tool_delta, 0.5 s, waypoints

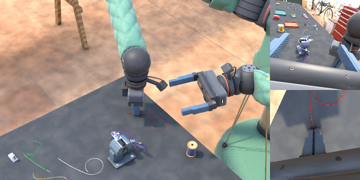R 3 909 875, 0 100 -2, -5 -2 -100, 2. L 124 738 766, -97 11 -22, -22 0 98, 110. Camera 1724, 0 68 73, 100 0 0

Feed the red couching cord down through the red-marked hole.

R501500483501500500504 L500500500
